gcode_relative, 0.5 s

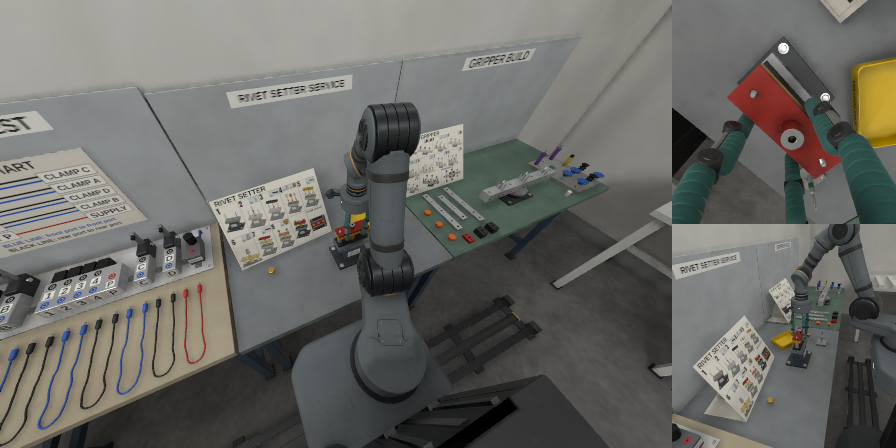R 480 -136 169, 1 -1 -100, 100 1 1, 62. Camera 11 138 823, 60 -26 -75, -40 -92 0

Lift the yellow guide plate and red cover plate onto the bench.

G91 G1 X0.0 Y0.0 Z0.0 A0.0 B0.0 C0.0 S50.2
